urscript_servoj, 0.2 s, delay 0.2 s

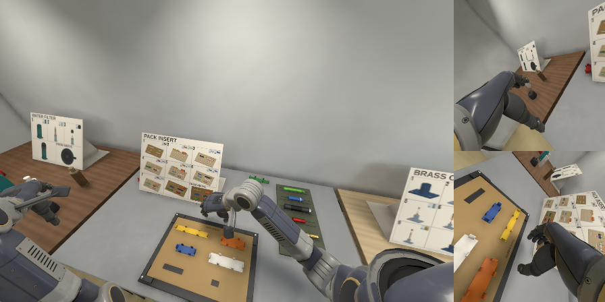R joints 38 31 -66 111 36 -82 -18, 437 -46 85, 12 -6 -99, 53 85 1, 64, tips 15 8 125, 21 86 125, 4 87 125, -12 88 122, -28 89 109. L joints 20 35 13 118 -1 -94 -8, 484 426 254, 33 18 -93, -82 -43 -37, 96, tips 15 12 123, 21 -106 124, 4 -106 125, -13 -107 122, -28 -104 102. Torso joints 628. Base. Head -13 37. Camera 118 -18 643, 78 -18 -60, -22 -98 0
servoj([0.6654, 0.5328, -1.1497, 1.9397, 0.6261, -1.4294, -0.3098]) # right
rq_move(86) # right
set_thumb([0.015, 0.008, 0.125]) # right
set_index([0.021, 0.086, 0.125]) # right
set_middle([0.004, 0.087, 0.125]) # right
set_ring([-0.012, 0.088, 0.122]) # right
set_little([-0.028, 0.089, 0.109]) # right
servoj([0.3487, 0.6151, 0.2351, 2.0605, -0.0244, -1.6347, -0.1463]) # left
rq_move(0) # left
set_thumb([0.015, 0.012, 0.123]) # left
set_index([0.021, -0.106, 0.124]) # left
set_middle([0.004, -0.106, 0.125]) # left
set_ring([-0.013, -0.107, 0.122]) # left
set_little([-0.028, -0.104, 0.102]) # left
set_torso([0.628])
set_base([0.000, 0.000, 0.0000])
set_head([-0.2204, 0.6429])

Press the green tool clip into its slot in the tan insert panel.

servoj([0.8136, 0.6101, -1.0321, 1.7951, 0.8270, -1.4253, -0.5614]) # right
rq_move(83) # right
set_thumb([0.015, 0.007, 0.125]) # right
set_ring([-0.013, 0.088, 0.122]) # right
set_little([-0.027, 0.090, 0.109]) # right
servoj([0.3484, 0.6153, 0.2347, 2.0604, -0.0253, -1.6344, -0.1462]) # left
